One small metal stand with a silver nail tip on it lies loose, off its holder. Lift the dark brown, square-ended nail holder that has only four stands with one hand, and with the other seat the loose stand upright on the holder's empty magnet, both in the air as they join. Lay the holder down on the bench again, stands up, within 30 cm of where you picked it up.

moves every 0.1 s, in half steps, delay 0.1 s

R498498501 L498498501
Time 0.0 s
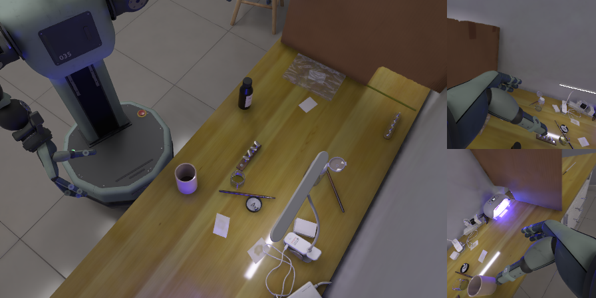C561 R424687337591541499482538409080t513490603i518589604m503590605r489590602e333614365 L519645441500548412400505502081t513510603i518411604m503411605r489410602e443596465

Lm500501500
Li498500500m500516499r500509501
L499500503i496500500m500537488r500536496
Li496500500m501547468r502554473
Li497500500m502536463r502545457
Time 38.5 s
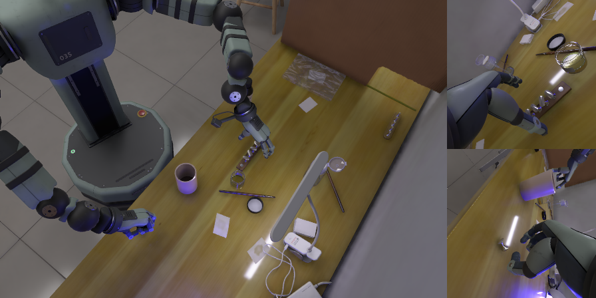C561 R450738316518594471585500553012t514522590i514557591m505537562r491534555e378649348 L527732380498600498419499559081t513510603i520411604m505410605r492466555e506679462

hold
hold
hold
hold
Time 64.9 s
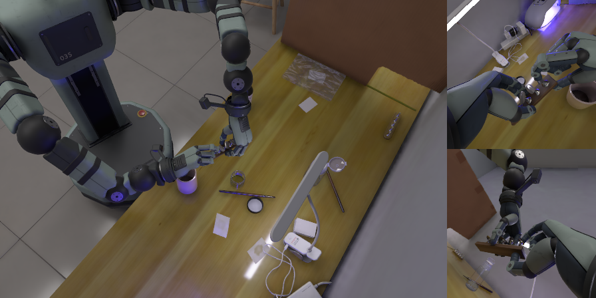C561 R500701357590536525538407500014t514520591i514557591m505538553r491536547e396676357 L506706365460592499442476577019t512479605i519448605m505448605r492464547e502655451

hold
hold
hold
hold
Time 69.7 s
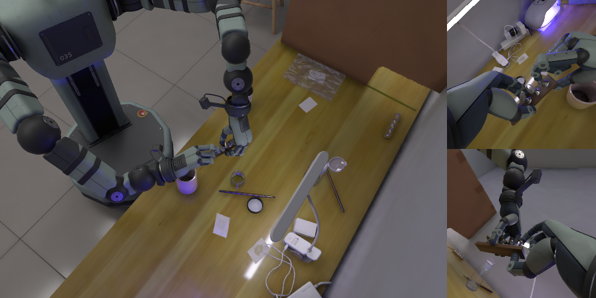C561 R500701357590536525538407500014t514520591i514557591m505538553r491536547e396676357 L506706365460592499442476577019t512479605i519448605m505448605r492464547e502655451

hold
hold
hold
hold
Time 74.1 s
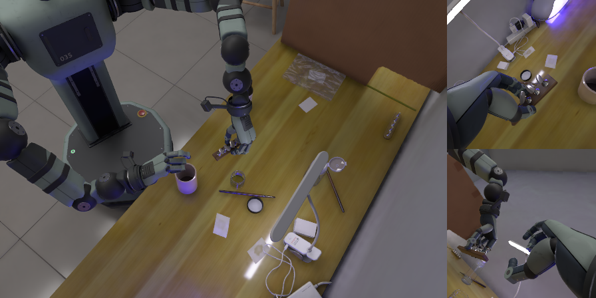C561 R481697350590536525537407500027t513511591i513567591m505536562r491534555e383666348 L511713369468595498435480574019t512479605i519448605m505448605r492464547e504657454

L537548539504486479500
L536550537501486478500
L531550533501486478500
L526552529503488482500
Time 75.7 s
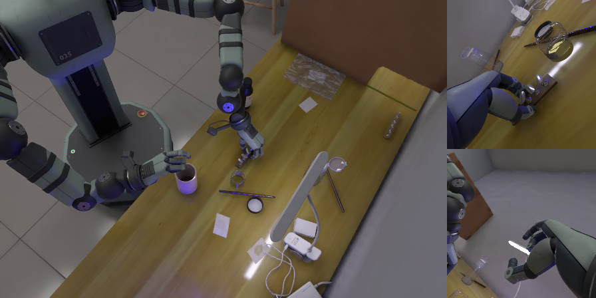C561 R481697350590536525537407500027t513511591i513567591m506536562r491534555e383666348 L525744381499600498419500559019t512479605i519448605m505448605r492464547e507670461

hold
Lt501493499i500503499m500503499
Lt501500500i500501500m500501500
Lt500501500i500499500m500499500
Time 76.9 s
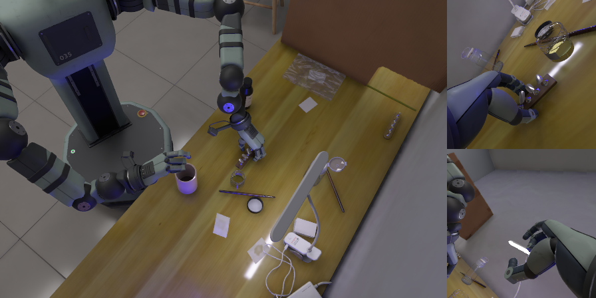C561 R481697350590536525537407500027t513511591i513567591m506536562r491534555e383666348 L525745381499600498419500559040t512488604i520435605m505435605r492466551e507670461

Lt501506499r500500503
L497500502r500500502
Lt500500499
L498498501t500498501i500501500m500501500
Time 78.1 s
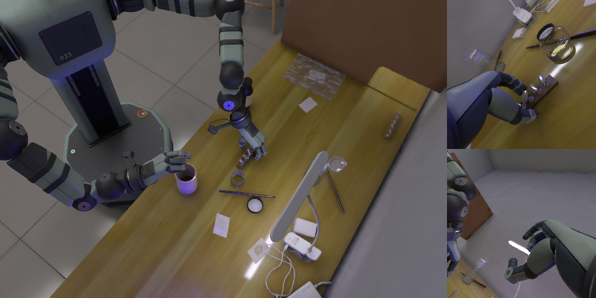C561 R481697350590536525538407500027t513511591i513567591m505536562r491534555e383666348 L526741381499600498419500559042t512488605i520433605m505433605r492466555e507669461

L496436509
L497428515
L497428518e500478516
L496440516e499480514
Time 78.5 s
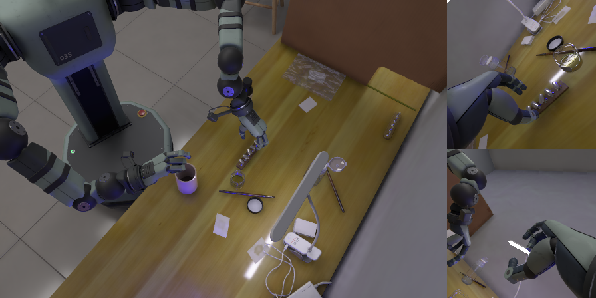C561 R481697350590536525537407500027t513511591i513567591m506536562r491534555e383666348 L525727384499600498419500559042t512488605i520433605m506433605r492466555e507663464

L496460514e499484510
L497474506500500500500
hold
L498496501
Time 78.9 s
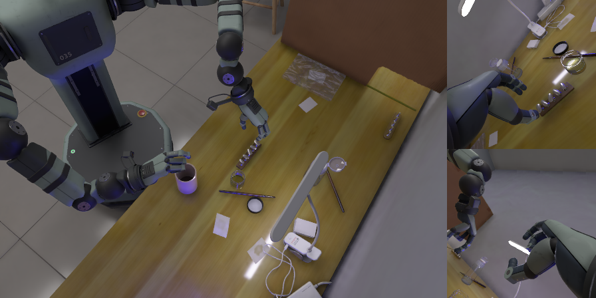C561 R481697350590536525537407500027t513511591i513567591m506536562r491534555e383666348 L525719386499600498419500559042t512488605i520433605m506433605r492466555e507659467

hold
hold
hold
hold
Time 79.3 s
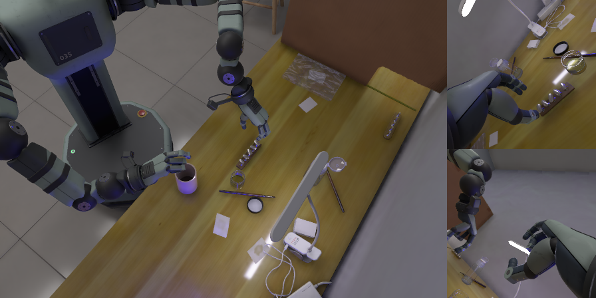C561 R481697350590536525538407500027t513511591i513567591m506536562r491534555e383666348 L525719386499600498419500559042t512488605i520433605m506433605r492466555e507659467

hold
hold
hold
hold
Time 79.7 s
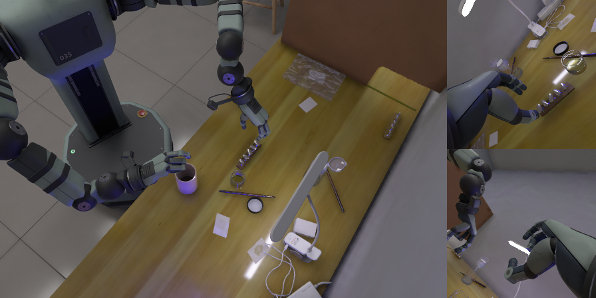C561 R481697350590536525538407500027t513511591i513567591m506536562r491534555e383666348 L525719386499600498419500559042t512488605i520433605m506433605r492466555e507659467

hold
hold
hold
hold
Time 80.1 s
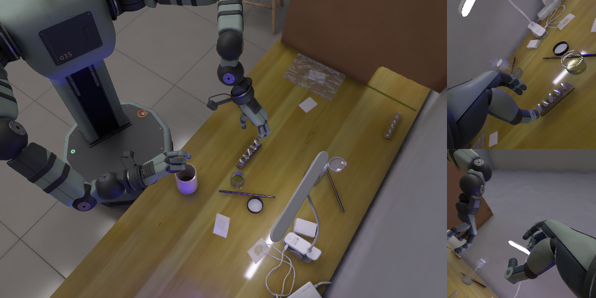C561 R481697350590536525538407500027t513511591i513567591m506536562r491534555e383666348 L525720386499600498419500559042t512488605i520433605m506433605r492466555e507659467

hold
hold
hold
hold
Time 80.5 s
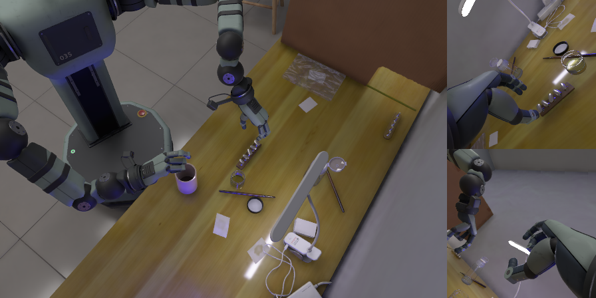C561 R481697350590536525538407500027t513511591i513567591m505536562r491534555e383666348 L525720386499600498419500559042t512488605i520433605m506433605r492466555e507659467

done
